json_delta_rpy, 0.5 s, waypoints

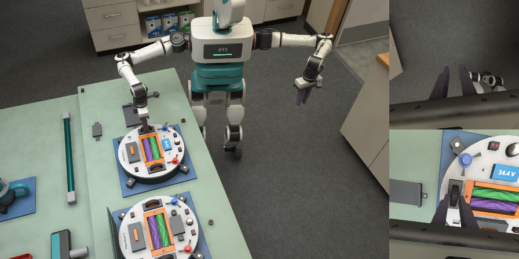R 439 -425 127, 0 0 -100, 97 25 0, 25. L 383 399 208, 0 0 -100, 32 -95 0, 25. Base. Camera 1573 -201 1440, -64 2 -77, 4 100 -1

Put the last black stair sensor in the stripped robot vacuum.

{"right": {"position": {"x": -62.9, "y": -67.4, "z": 30.0}, "rotation": {"roll": 0.0, "pitch": 0.4, "yaw": 12.1}, "grip": 0.23}, "left": {"position": {"x": -0.8, "y": 0.3, "z": 0.7}, "rotation": {"roll": -0.2, "pitch": 0.2, "yaw": -0.4}}, "base": {"forward": 0.6, "left": 0.1, "turn_left": 0.0}}
